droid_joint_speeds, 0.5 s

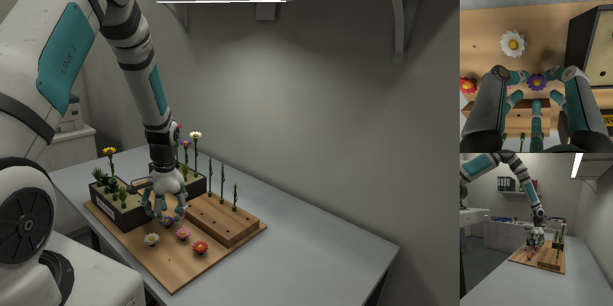R joints -19 42 108 0 30 3, 535 164 64, 0 0 -100, 96 27 0, 52, tips 0 -34 146, 33 -11 146, 20 28 146, -20 28 146, -32 -10 146. Torso joints 748. Camera -31 -311 589, 82 40 -41, 46 -89 4

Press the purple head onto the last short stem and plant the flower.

[0.00, 0.08, -0.03, 0.00, -0.06, 0.00, 0.76, 0.000, 0.015, 0.000, -0.010, 0.003, 0.000, -0.010, -0.013, 0.000, 0.007, -0.011, 0.000, 0.013, 0.003, 0.000, 0.000]
